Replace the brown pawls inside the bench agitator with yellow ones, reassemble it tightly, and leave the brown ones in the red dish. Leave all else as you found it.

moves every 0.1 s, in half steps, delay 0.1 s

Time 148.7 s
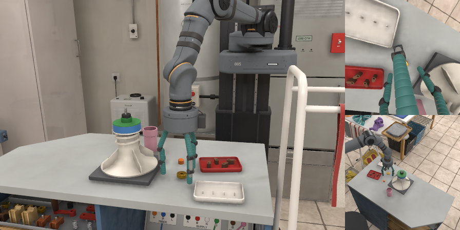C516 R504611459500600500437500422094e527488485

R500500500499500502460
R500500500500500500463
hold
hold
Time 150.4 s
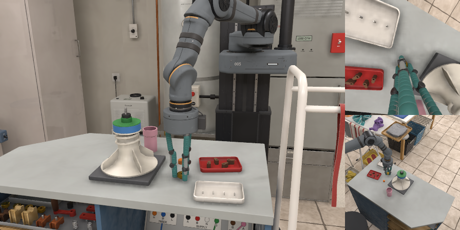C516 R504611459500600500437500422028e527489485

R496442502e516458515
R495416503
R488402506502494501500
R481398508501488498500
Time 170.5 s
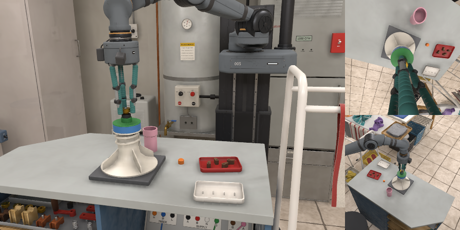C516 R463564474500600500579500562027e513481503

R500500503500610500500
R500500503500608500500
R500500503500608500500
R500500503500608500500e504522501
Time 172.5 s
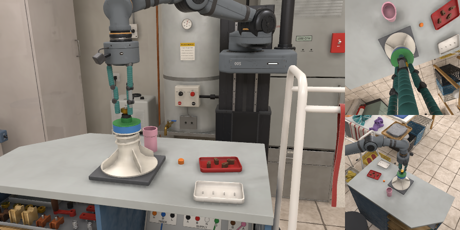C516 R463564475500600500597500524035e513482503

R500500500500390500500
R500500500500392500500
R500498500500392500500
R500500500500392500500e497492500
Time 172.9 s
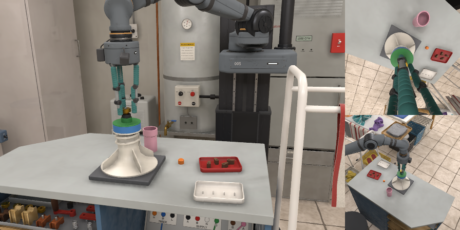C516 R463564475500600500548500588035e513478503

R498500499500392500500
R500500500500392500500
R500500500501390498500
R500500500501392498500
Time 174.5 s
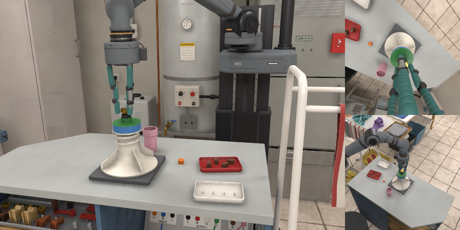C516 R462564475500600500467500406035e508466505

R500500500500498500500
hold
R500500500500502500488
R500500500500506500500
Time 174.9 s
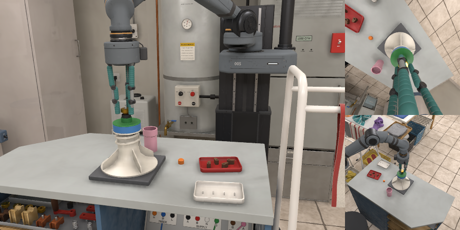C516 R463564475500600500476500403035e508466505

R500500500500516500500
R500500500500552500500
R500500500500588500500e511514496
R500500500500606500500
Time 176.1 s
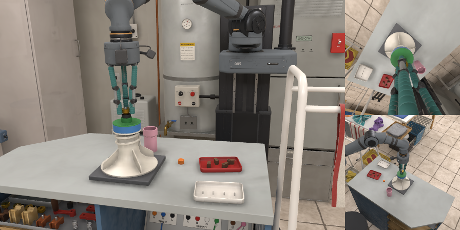C516 R463564474500600500418500558027e511473503

R499500502499608502500
R499500502500608500500
R500500503500608500500
R500500503499608502500
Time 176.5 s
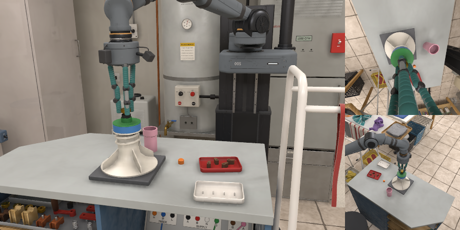C516 R463564474500600500477500597027e512476503

R500500503499610502500
R500500503500608500500e507522501
R500500503500608500500
R500500503500608500500
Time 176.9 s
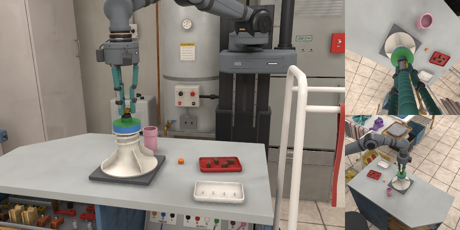C516 R462564474500600500557500582027e513479503

R500500503500608500500
R500500503500608500500
R502500501500608500500
R502500501500608500500
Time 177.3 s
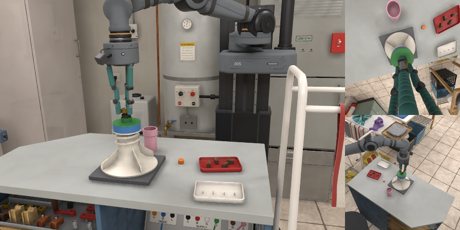C516 R462564474500600500599500514027e513482503

R502500501500610500500
R502500501500608500500e507526501
R502500501500600500500
R502500501500562500500
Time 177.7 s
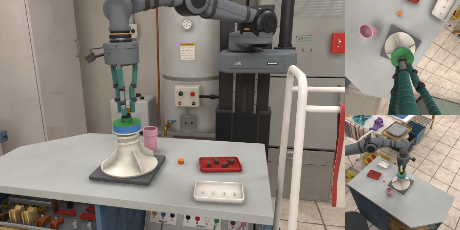C516 R462564475500600500577500436027e514487503

R502500501500522500500
hold
hold
R502500501500494500510
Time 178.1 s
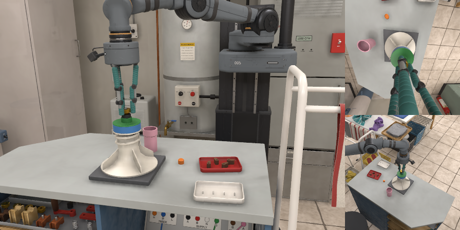C516 R462564475500600500556500417027e514488503

R502500501500484500507
R502500501500446500500
R502500501500410500500
R502500501500394500500
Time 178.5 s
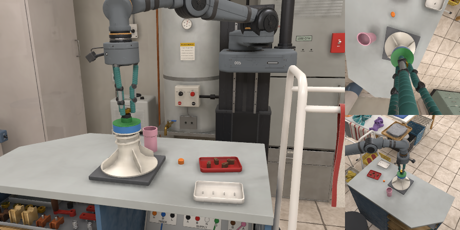C516 R462564475500600500576500435027e514487503

R502500501500390500500
R502500501500390500500
R501498498500390500500
R498498499500392500500e499484502
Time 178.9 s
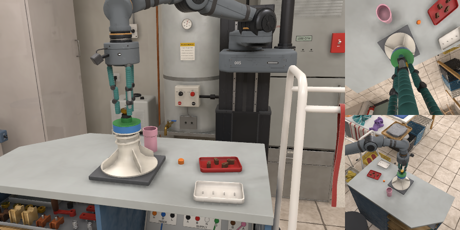C516 R463564475500600500599500512035e513483503

R498500499500392500500
R500500500500392500500
R501500498500392500500
R500500500500394500500e497490500
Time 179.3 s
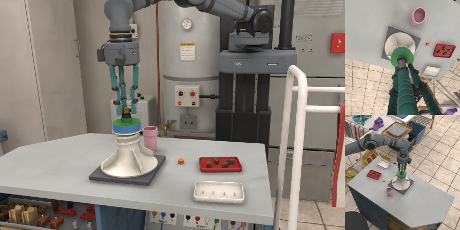C516 R463564475500600500559500581035e513479503

R500500500500392500500
R500498500500392500500
R500500500501394498500
R500500500501394498500
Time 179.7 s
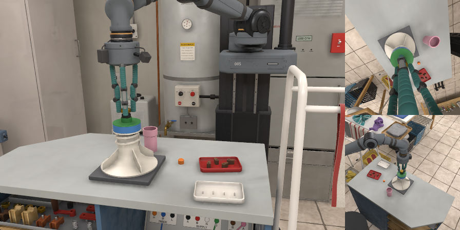C516 R463564475500600501471499596035e512475503

R500500500498392499500
R500500500498394499500
R500500500500392500500e494492501
R500500500500392500500
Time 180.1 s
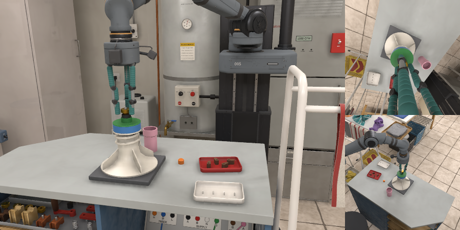C516 R463564475500600500415500553035e511472504

R500500500500394500500
R499500502502392501500
R500500500500394500500
R501500498501392498500
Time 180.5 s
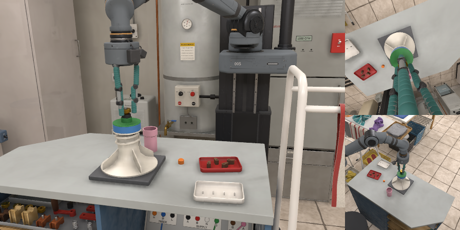C516 R463564475499600500403499474035e510470504

R500500500500400500500
R500500500500438500500
R500498500500480500500
hold
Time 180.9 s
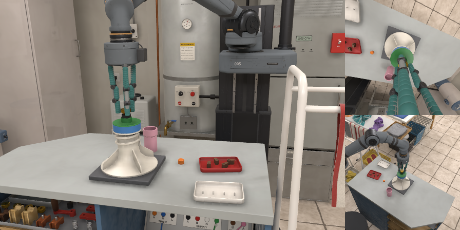C516 R463564475500600500434500425035e508467505

R500500500
R500500500500502500483
R500500500500504500500
R500500500500514500500e503508497
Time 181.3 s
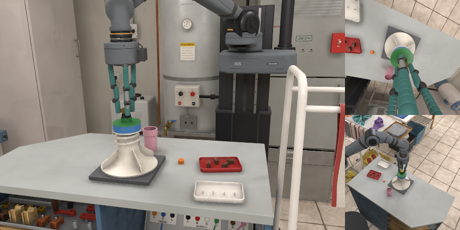C516 R463564475500600500433500425033e508467505

R500500500500550500500
R500500503500588500500
R500500503500604500500
R500500503500606500500
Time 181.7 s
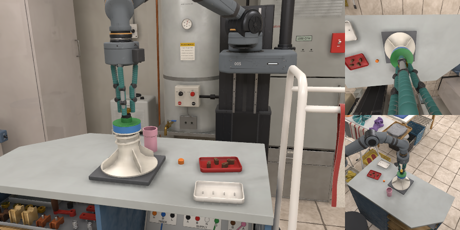C516 R462564474500600500407500463027e509469504

R502500501500606500500
R502500501500606500500e508520496
R502500501500606500500
R502500501500606500500
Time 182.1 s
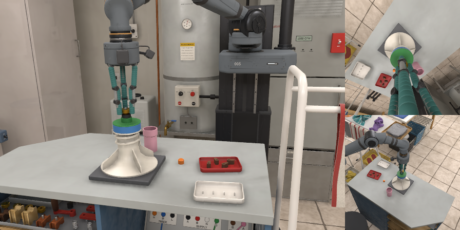C516 R462564475500600500409500542027e511472504

R502500501500606500500
R502500501500604500500
R502500501499604502500
R502500501499606502500
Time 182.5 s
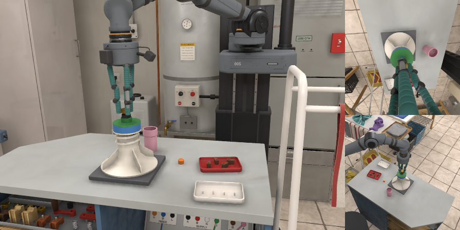C516 R462564475500600500476500597027e512475503

R502500501500606500500
R500500500500604500500
R500500500499604502500e508522499
R500500500499600502500
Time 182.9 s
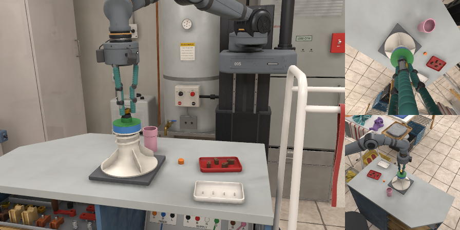C516 R463564475500600500554500584027e513479503

R500500500500574500500
R500500500500548500500
R500500500500536500500
R500500500500534500500
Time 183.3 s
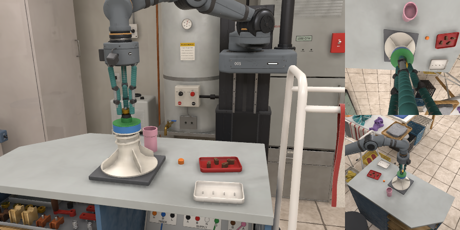C516 R463564475501600500583500555027e513481503

R500500500500534500500
R500500500500534500500
R500500500500534500500
R500500500500534500500
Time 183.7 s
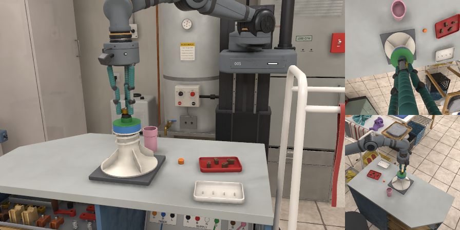C516 R463564475501600500595499532027e513482503

R500500500500534500500
R500500500500534500500
R500500500500534500500
R499500502500532500500
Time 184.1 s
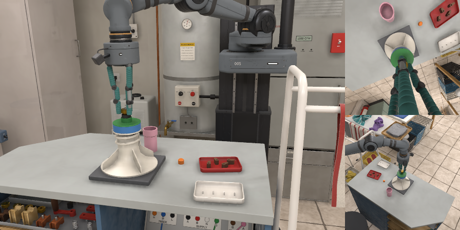C516 R463564475501600500600499503027e513483503

R499500502500532500500
R499500502500534500500
R499500502500536500500
R499500502500536500500
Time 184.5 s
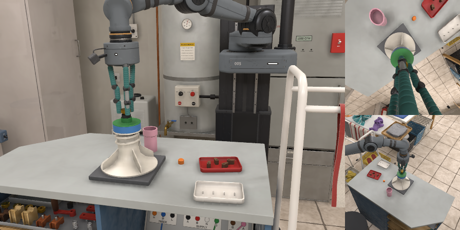C516 R463564475501600500598499481027e513484503

R499500502500534500500
R499500502500532500500
R499500502500526500500
R499500502500518500500
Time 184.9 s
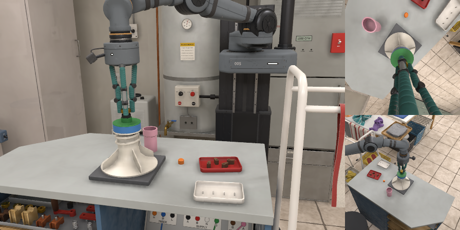C516 R463564475501600500591499458027e514485503

R500500500500496500500
hold
hold
hold
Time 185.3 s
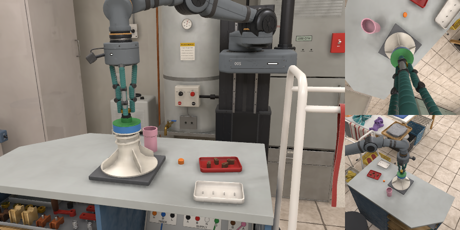C516 R463564474501600500590499457027e514485503

hold
R499500502500498500510
R499500502500498500509
hold
R501500498
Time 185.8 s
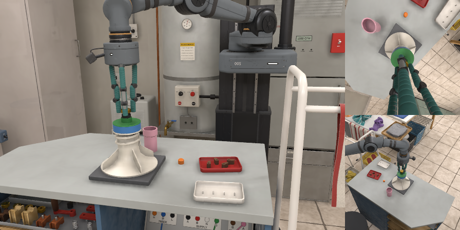C516 R462564475501600500591499458036e513485503

R501494498
R501474498
R504454501
R515446504500498500500
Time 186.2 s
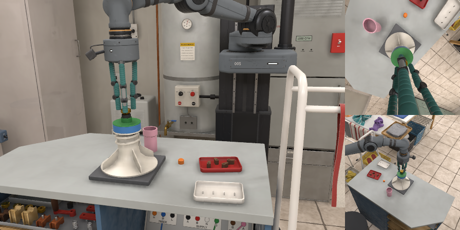C516 R463559475500600500591500458036e514481503

R531452507500494500500
R560472512500488500500
R583494518501482498500
R589504521501480498500
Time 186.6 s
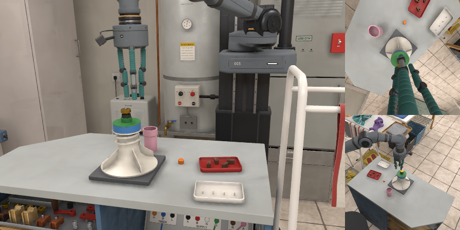C516 R472552477500600499593499464036e521475505

R584510520501480498500
R573522518503482500500
R561534514503482500500
R551546510501480498500
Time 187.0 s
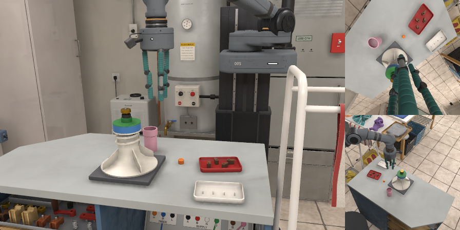C516 R489556481500600499598500479036e538469510

R544558510501480498500e528520510
R534572509501482498500e518532507
R528584507501482498500e510538503
R525596505500482500500e503548500
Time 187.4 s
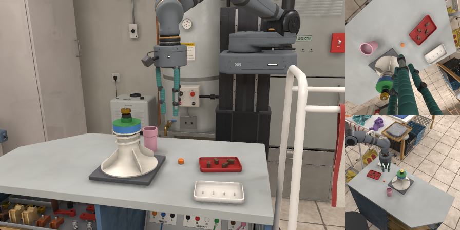C516 R498570483501600500600499493036e544473512

R523602506500482500500
R520606504500482500500
R517606504500484500500
R510590500
